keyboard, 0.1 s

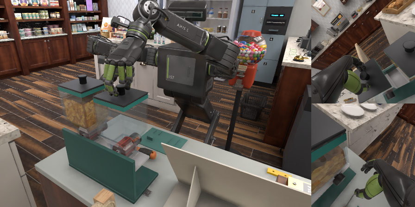R -206 369 747, 18 91 -37, -92 29 27, 58, tips 15 10 125, 24 83 125, 6 83 125, -10 41 66, -22 39 60. L -94 204 532, 0 100 -3, 53 2 85, 43, tips 15 -18 124, 23 -76 125, 6 -76 125, -10 -41 65, -22 -40 58. Base. Camera 563, 1 43 91, 100 -2 0

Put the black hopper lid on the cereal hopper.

L> d1 r7 w1 x1 ring 0 1 0
